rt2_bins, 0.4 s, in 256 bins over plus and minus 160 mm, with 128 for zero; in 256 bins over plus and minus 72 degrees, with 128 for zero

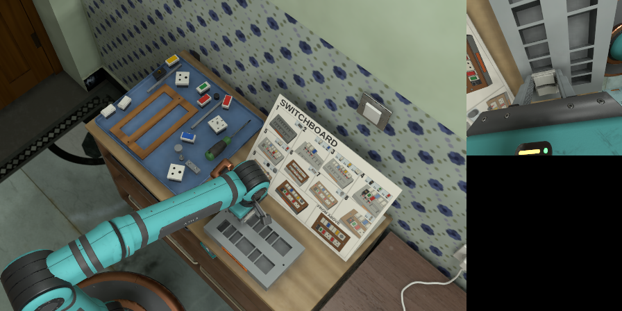R 536 -190 54, 0 0 -100, -99 16 0, 44. Camera 33 -493 1500, 39 27 -88, 58 -82 0

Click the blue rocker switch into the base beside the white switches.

0 128 128 130 128 128 128 126
